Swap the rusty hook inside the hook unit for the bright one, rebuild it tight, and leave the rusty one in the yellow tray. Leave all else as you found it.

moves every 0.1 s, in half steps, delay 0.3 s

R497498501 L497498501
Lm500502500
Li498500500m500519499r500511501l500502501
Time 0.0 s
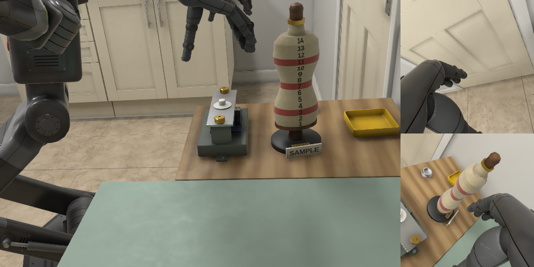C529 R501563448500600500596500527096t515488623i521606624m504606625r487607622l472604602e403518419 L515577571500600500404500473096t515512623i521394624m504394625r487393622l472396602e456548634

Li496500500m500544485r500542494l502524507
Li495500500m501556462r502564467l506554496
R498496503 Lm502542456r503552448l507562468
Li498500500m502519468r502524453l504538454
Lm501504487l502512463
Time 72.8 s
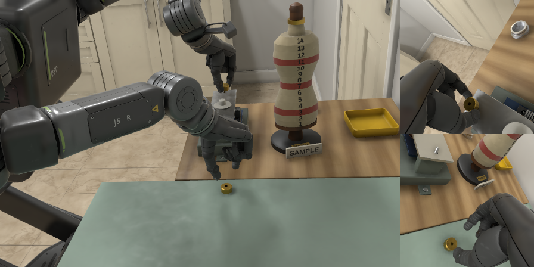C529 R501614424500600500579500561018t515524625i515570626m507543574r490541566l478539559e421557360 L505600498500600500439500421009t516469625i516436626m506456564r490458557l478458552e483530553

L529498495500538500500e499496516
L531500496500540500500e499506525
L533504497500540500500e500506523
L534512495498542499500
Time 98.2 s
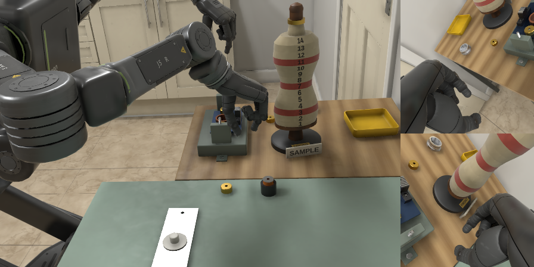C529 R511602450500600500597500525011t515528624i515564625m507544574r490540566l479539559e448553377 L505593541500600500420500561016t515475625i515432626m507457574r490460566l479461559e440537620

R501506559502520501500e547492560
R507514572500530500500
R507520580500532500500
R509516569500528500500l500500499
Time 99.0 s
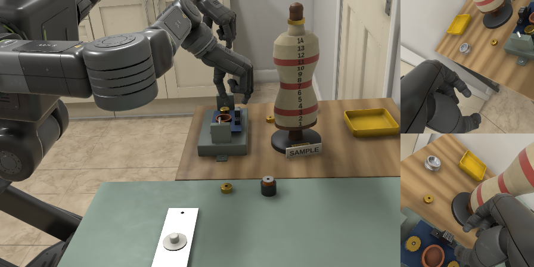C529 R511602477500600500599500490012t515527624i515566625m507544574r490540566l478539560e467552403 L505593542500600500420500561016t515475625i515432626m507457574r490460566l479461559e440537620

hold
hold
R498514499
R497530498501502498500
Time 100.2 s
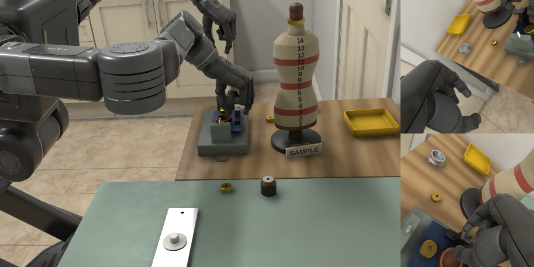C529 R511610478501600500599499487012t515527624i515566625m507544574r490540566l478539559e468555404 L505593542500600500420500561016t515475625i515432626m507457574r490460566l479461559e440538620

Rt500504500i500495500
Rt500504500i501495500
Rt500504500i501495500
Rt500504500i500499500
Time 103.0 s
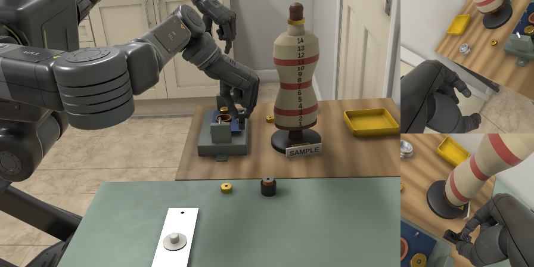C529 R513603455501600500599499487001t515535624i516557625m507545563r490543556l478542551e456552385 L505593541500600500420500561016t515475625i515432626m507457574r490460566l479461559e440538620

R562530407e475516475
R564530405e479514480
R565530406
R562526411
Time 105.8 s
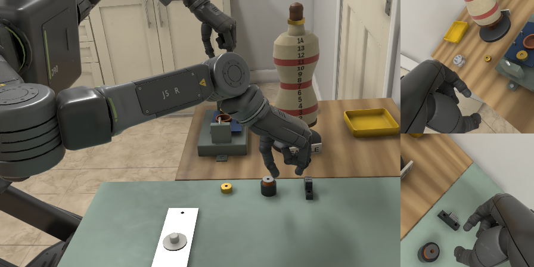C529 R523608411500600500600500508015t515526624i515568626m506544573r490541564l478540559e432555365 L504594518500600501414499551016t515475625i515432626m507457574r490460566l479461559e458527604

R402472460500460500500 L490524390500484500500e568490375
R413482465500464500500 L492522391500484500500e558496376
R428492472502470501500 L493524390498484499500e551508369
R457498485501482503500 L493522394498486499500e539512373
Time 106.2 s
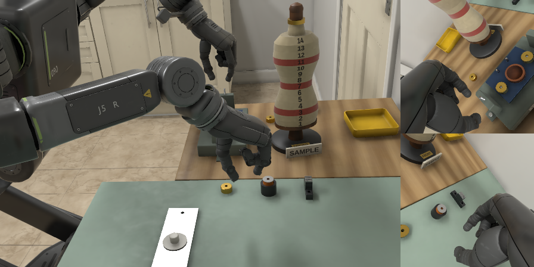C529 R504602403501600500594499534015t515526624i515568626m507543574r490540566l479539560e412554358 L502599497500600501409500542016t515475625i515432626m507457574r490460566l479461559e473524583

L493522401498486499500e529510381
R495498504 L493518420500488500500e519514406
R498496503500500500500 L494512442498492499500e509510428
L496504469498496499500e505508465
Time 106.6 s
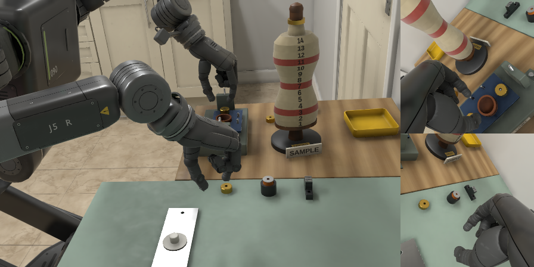C529 R494602399500600500588500547015t515526624i515568626m507543574r490540566l479539560e403554356 L501603477500600500406500534016t515475625i515432626m507457574r490460566l479461559e481526559

R499496502
hold
hold
hold
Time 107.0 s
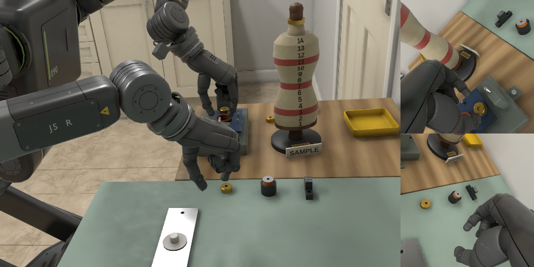C529 R494601399500600501588500547015t515526624i515568626m507543574r490540566l479539560e402554356 L501605468500600500404500530016t515475625i515432626m507457574r490460566l479461559e483527550

hold
hold
L498498503
L500498504
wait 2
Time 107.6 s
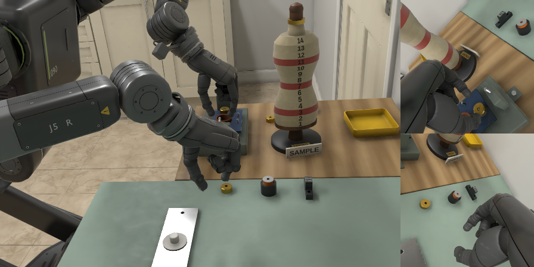C529 R495602399500600501588500547015t515526624i515568626m507543574r490540566l479539560e403554356 L501605469500600500405500530016t515475625i515432626m507457574r490460566l479461559e483528550

hold
L498514503
L498530503
L498540503
L499532502t500497500i500503500
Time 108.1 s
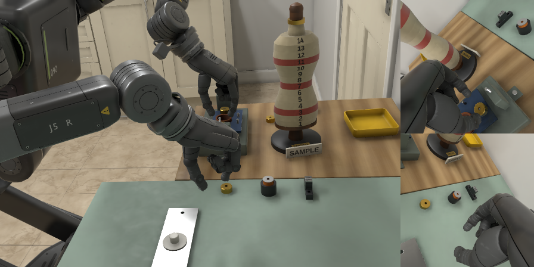C529 R495602399500600501588500547015t515526624i515568626m507543574r490540566l479539560e403554356 L501606469500600500405500530016t515475625i515432626m507457574r490460566l479461559e483528551

L499520502t500494500i500506500
L499508502500498500500
Lt500495500i500506500
L499500502500494500500t500498499i500502499
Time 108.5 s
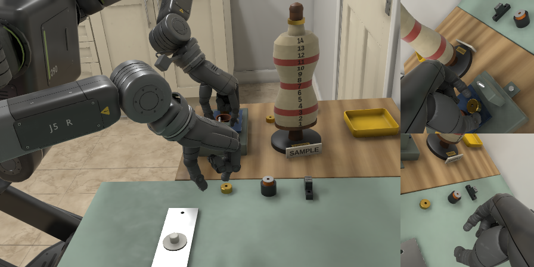C529 R495602399500600501588500547015t515526624i515568626m507543574r490540566l479539560e403554356 L501612469500600500405500530012t515473625i515434626m507457574r490460566l479461559e484532550

L499500502500470500500t500490497i501510497m500499499r500500499l500500499e498496468
L499500502500440500500t502482494i503518494m500500497r500500497l500500497
L499498502500420500500t503476492i504523492
L499498502500420500500m500500497r500500497e497514430
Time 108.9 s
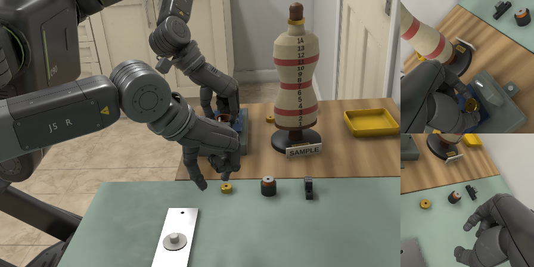C529 R495601399500600501589500547015t515526624i515568626m507543574r490540566l479539560e402554356 L501613469500600500403500524009t515471624i515437625m507457574r490460566l479461559e484533548

L498498503500446500500m500500497r500500497l501499498
Lm500500497l501499498
L498498503500494500500i503522491m500500497r500500497l501499498
Lm500500497r500500497l500500498
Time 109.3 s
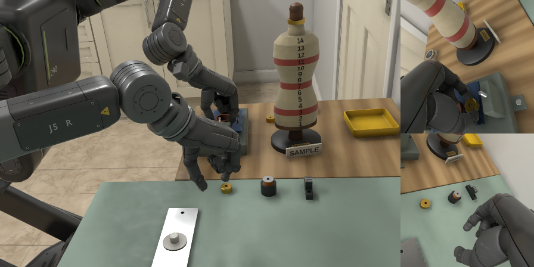C529 R495602399500600501588500547015t515526624i515568626m507543574r490540566l479539560e403554356 L501613469500600500403500477007t514470624i516438626m507456570r490460562l479461556e484534536

hold
L499498502500496500500t503479493i503519493m500500497r500499497l500500498
L499498502500488500500t503481494i503518494m500500497l500499498
L499498502500464500500t503482494i503516494
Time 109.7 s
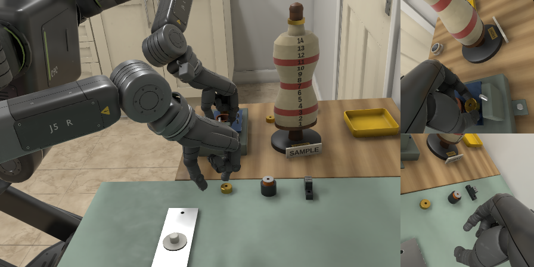C529 R495602399500600501588500547015t515526624i515568626m507543574r490540566l479539560e403554356 L501613469500600500403500474007t515470624i515438625m507456567r490460559l479460553e484534536

L498498499500428500500t503483495m500499498r499499499e505568458
L497498501500416500500t501491498i501508498m500499500r500499500e506594457
L499498502500436500500t501500500i499500500m500500501r500500501l500501501e505584470
Lt501501500i499500500
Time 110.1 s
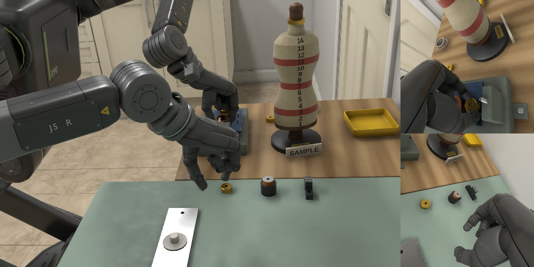C529 R494601399500600501589500547015t515526624i515568626m507543574r490540566l479539560e403554356 L501613469500600500411500454008t515470624i516438625m507456564r490459557l478459551e484538532

L498498503500500500500t501502500i500499500r500501500e503524499
L496498502500536500500t501502500i500499500e507526526
L499500502500578500500t501503500i500498500
L499498502500612500500i500498500
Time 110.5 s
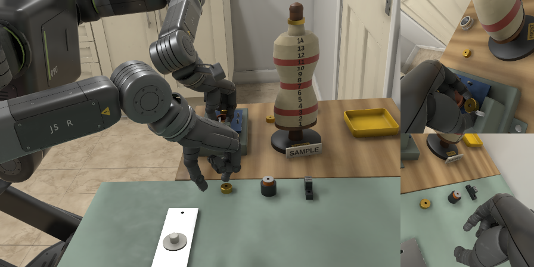C529 R495602399500600501588500547015t515526624i515568626m507543574r490540566l479539560e403554356 L501613469500600500427500432011t514472625i515436626m507456564r490459558l478460552e485549529

L499498502498626499500t500501500i500498499
L498498503498630499500i500498499m500500501
L498498503500630500500m500500502r500500502l500500502e498488614
L498496503500624500500t500499500m499500506r500499505
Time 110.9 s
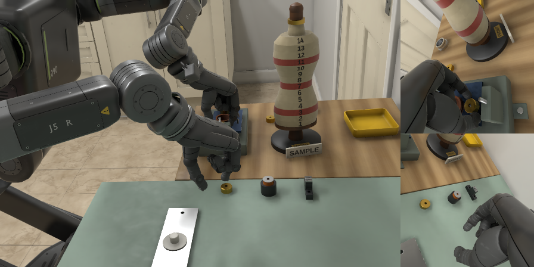C529 R495602399500600501588500547015t515526624i515568626m507543574r490540566l479539560e403554356 L501613469499600500401500486014t515474625i515434626m507456565r490459557l478460552e487549543

L499496502498614499500e488488584
L499498502497602501500t500496500i500501501m499500507r500501507l501501506
L500498500497574501500t500494500i500503501m500500505
L502498501497544501500i500504500
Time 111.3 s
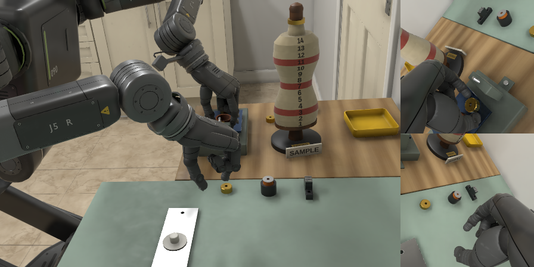C529 R495602399500600501589500547015t515526624i515568626m507543574r490540566l479539560e402554356 L501613469500600501422499562014t515474625i515432625m506456569r490459561l478460554e486547562

L499498502499512502500t500499500i501506500
L499498502500486500500i501506500
L497498501500446500500t500494499i501505499
L497498501500410500500t501488497i501509497m500500497r500499498l500500498
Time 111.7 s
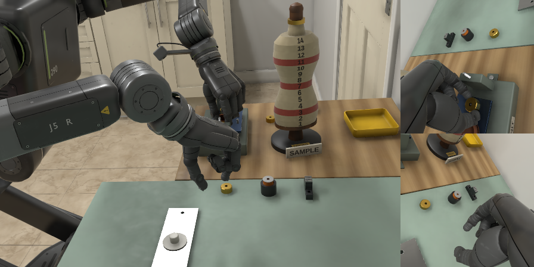C529 R495602399500600501588500547015t515526624i515568626m507543574r490540566l479539560e402554356 L501613469500600500447500585009t515470625i515435626m506457574r490460566l479461560e484547567

L499498502500384500500t502484495i502512495r500500497
L500498500500374500500t503484495i502514495m500500497l501500497
L500496500501370498500m500500497r500500497l501499497e508514385
L500496500501370498500i501513496m500500497r500500497
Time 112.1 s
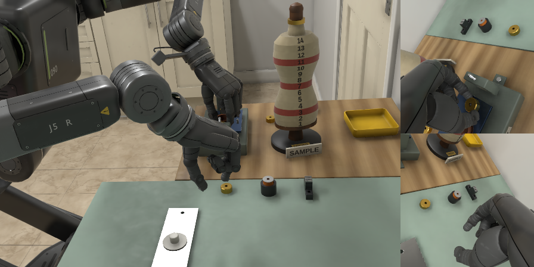C529 R495602399500600501589500547015t515526624i515568626m507543574r490540566l479539560e402554356 L501613469499600500414499551008t514469625i516437626m506456572r490460565l479461558e486549560

L500496500501368498500m500500497r500500497l500500498
L499496502501372498500t503487496i501511497m500500498l500500498
L499496502501402498500t502494499i501504499m500501500r500499500l500500499
L499496502501440498500t501500500i501500500m500500502r500500502l500500501
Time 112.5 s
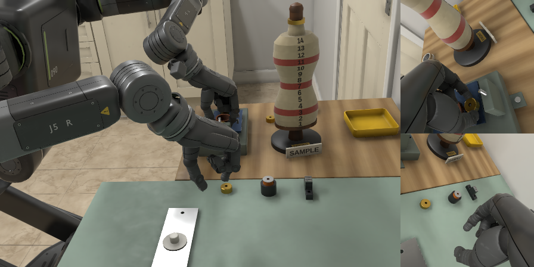C529 R495602399500600501588500547015t515526624i515568626m507543574r490540566l479539560e403554356 L501613469499600500404499470008t514470625i515438625m506456569r491460561l479460555e487553540

L499496502500480500500t501502500i501499500r500500502
L498498503500506500500t501502500i500499500
L499498502500548500500t501502500i500498500e506466528
L499498502500590500500t500502500e511446558
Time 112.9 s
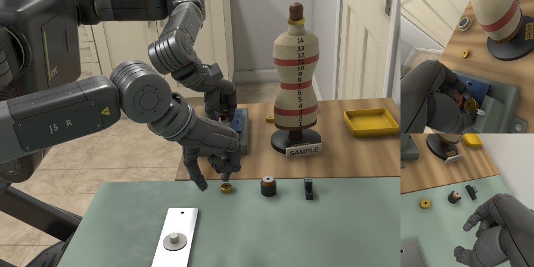C529 R495602399500600501588500547015t515526624i515568626m507543574r490540566l479539560e403554356 L501613469500600500428500431010t513471625i516436626m506456570r491460562l479460555e485558530

L498496503500618500500
L497498505500626500500t500501500m500500501r500500501l500500502
L498498503500628500500t501500500i499500500m500500502r500500502
L499498502500628500500m500500502l500501502
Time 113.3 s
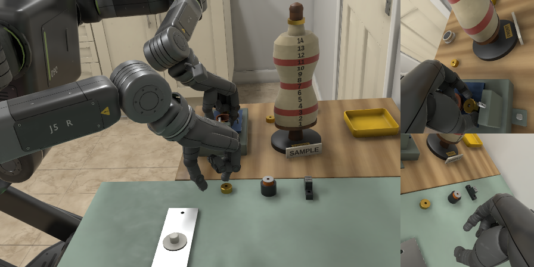C529 R495602399500600501588500547015t515526624i515568626m507543574r490540566l479539560e403554356 L501613469500600500404500472013t514473625i516434626m506456570r491460562l479460555e487550540

L499498502500624500500i499500500m500500502r499500502l500500502e490498600
L499498502500616500500m500500502
L499498502497594501500t500494500i500506500m500500502r500500502l500500502
L499498502497564501500
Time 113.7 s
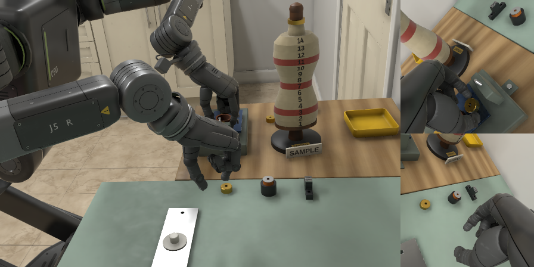C529 R495602399500600501588500547015t515526624i515568626m507543574r490540566l479539560e403554356 L501613469500600501414499552013t515473625i515434626m506456572r491460564l479461558e486549560

L501496503497530501500t500494500i500507500e496494514
L501498503500502500500t501496499i501505499
L499498502500470500500t501491497i502510497m500500498r500499498l501500498e503508488
L499500502500432500500t501485495i503515494m500500497r500500497
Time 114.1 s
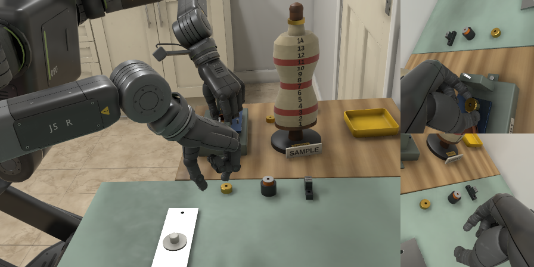C529 R495602399500600501589500547015t515526624i515568626m507543574r490540566l479539560e402554356 L501613469500600500447500585009t515470625i515436626m507456574r490460566l478461560e485549568

L499498502499400502500i502515494l501500497
L499498502500380500500m500500497r500500497l501500497
L499496502500372500500m500500497r500500497e510510393
L499496502499370497500m500500497l500500498
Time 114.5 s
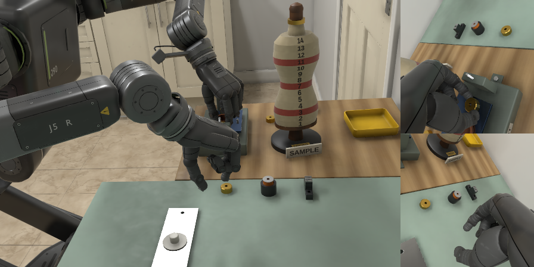C529 R495602399500600501589500547015t515526624i515568626m507543574r490540566l479539560e402554356 L501613469499600501421499561008t515469624i516438625m507456571r491460564l479461558e486551563

L499496502501368498500m500500497r499500497l500500498e497512380
L499498502501370498500e489500380
L499496502502382501500t501490497i501509497r500500499
L499496502501418498500t500498500i500502500m500500501r501500501l500500501
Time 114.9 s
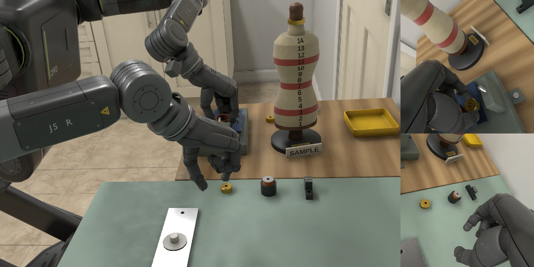C529 R495602399500600501588500547015t515526624i515568626m507543574r490540566l479539560e403554356 L501613469500600499402499482008t514470625i515438625m507456568r491460561l479461555e487554543

L497496501500454500500t501501500i500499500e491508461
L499496502500482500500t501502500i500499500
Lt501502500i500499500
Lt501502500i500498500
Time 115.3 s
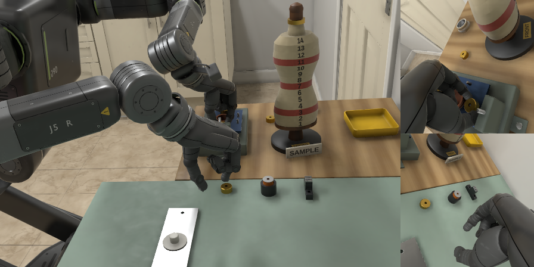C529 R495602399500600501588500547015t515526624i515568626m507543574r490540566l479539560e403554356 L501613469500600500427500431010t513471625i515436626m507456568r491460561l479461555e485555530

Lt501502500
hold
Lt502503500
L497498501500502500500
L497498501500510500500
L497498501500528500500t502503500
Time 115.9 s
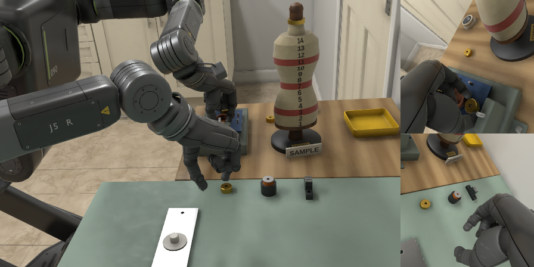C529 R495602399500600501588500547015t515526624i515568626m507543574r490540566l479539560e403554356 L501613469500600500429500429013t514472624i515434626m507456568r491460561l479461555e485554529

L498498499500568500500e507456538
L497498501500604500500t501504500
L498498503500626500500t500502501
L497498505500630500500t500499500m500500502r499500502l500500502
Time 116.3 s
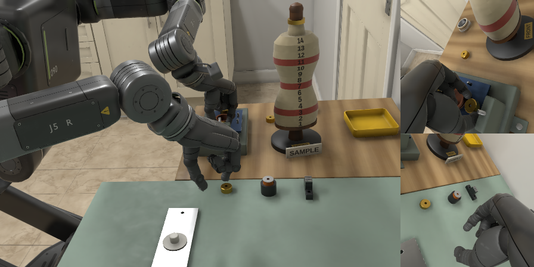C529 R495602399500600501588500547015t515526624i515568626m507543574r490540566l479539560e403554356 L501613469499600500418499443014t515474624i515434626m507456568r491460561l479461555e486552532

L500498504498628499500r499499504l500500503e499490615
L499496502498626499500t500498500i500499500
L499496502498618499500m499500502r500500502l500500502
L499498502500610500500i500502500m499500504r500500502l500500502e489494571
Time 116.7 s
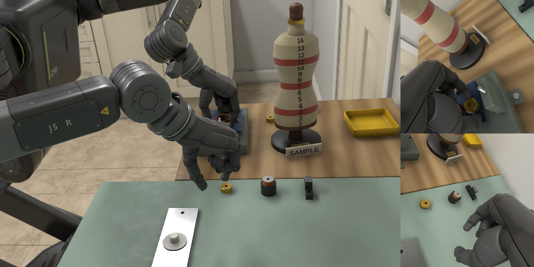C529 R495601399500600501588500547015t515526624i515568626m507543574r490540566l479539560e403554356 L501613469499600501402499522015t516475624i515434626m507456570r490460563l479461557e487546552

L501498503497584501500t499494500i500506500
L502496501497552501500
Lt499494500i500506500m500500501
L499498502500494500500t500497499i500504499
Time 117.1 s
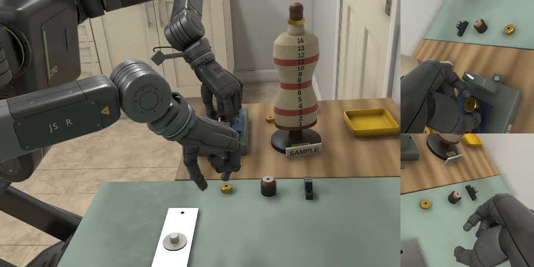C529 R495602399500600501588500547015t515526624i515568626m507543574r490540566l479539560e402554356 L501613469500600501440499580012t515473625i515435626m506456573r490460566l479461559e485545565

L498500503500456500500t501491497i502509497m500500499r500500499l500500499e506528487
L499500502500416500500t501486495i502514495m500500497r500500497l501500497e510546464
L499498502500386500500t501485495i502516494
L499496502500374500500t502486496i502515495m500500497r500500497
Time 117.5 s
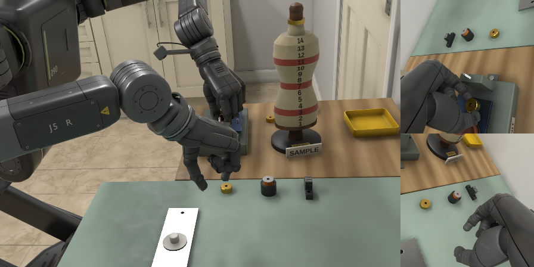C529 R495602399500600501588500547015t515526624i515568626m507543574r490540566l479539560e402554356 L501613469500600501440499580009t515471625i515437626m506456574r490460566l478461559e485546566

L499496502499372497500m500500497r500500497l501500497e508512389
L499496502501370498500m500500497
L499496502501368498500m500500497r500500497e495510379
L499496502500368500500t503486496i502513496l500500498e488516387
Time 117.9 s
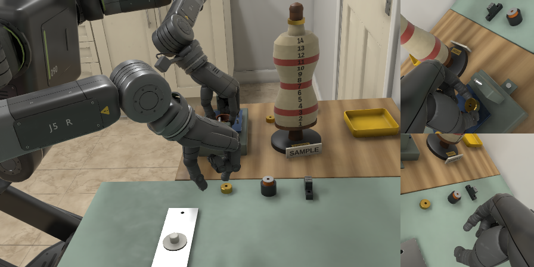C529 R495602399500600501588500547015t515526624i515568626m507543574r490540566l479539560e402554356 L501613469499600500401499516008t514470624i515438625m506456570r490460562l479461556e487553552

L497496501501394498500t502493498i501506498m500500499r500500499l500500499
L497496501503432499500t501500500i500499500m500500502r500500501l500500501
Lt501501500m500500502
L499496502500500500500t501502500i500499500
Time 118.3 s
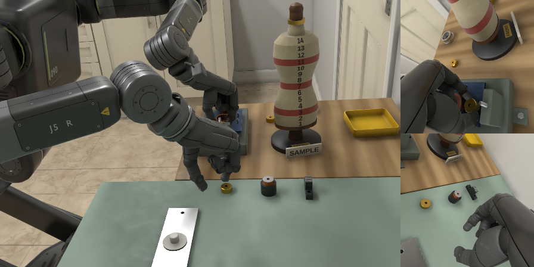C529 R495602399500600501588500547015t515526624i515568626m507543574r490540566l479539560e403554356 L501613469500600499420499440008t514470624i516438625m506456567r491460559l479461553e486556532

L499498502500540500500t501502500i500499500e505470522
L499498502500584500500t501503500i500498500e509446553
L498498503500616500500t500503500
L498498503499626502500t500501500m500500501r500500502l500500501
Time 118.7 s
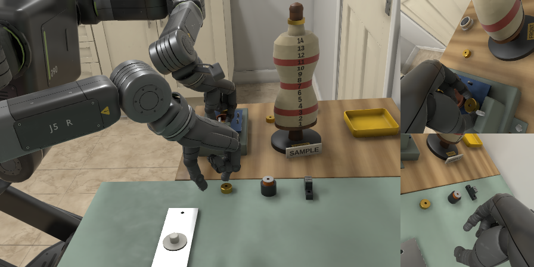C529 R495602399500600501588500547015t515526624i515568626m507543574r490540566l479539560e403554356 L501613469500600500423500437011t514472624i516435626m506456569r491460561l479461555e485556531

L498498503499630502500i499499500m500500502r500500503l500500502
L499498502500630500500m500501503r499499503
L499496502498624499500t501499500m500501503r500500502l500500502e492494601
L499496502498614499500m500500502r500500502l500500502
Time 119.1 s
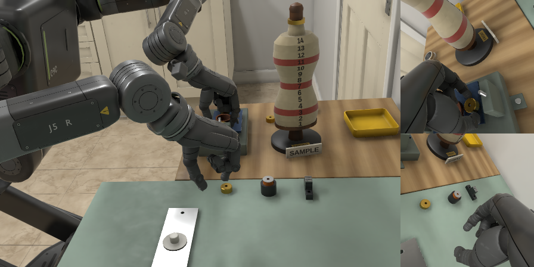C529 R495602399500600501588500547015t515526624i515568626m507543574r490540566l479539560e403554356 L501613469499600501400499509014t514474624i516434626m506456570r491460562l479461556e487549549

L499496502497600501500t501497500i501504500m500500502r500500502l500500503
L499498502497570501500t500495500i500506500
L501498503497538501500i501506500
L499498502499508502500t500501500i500503499e499494502
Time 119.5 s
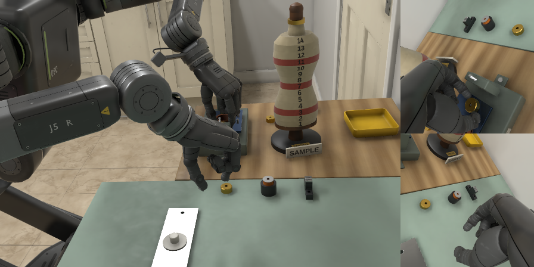C529 R495602399500600501589500547015t515526624i515568626m507543574r490540566l479539560e402554356 L501613469500600501434499575013t515473624i515434626m506457573r490460565l479461559e485547565

L499498502500482500500t500495499i501507498m500500499l500500499e502502489
L499498502500442500500t501490497i502513496m500500497r500500497l501500497
L499498502500408500500t501485496i502515495
L499498502500384500500m500500497r500500497
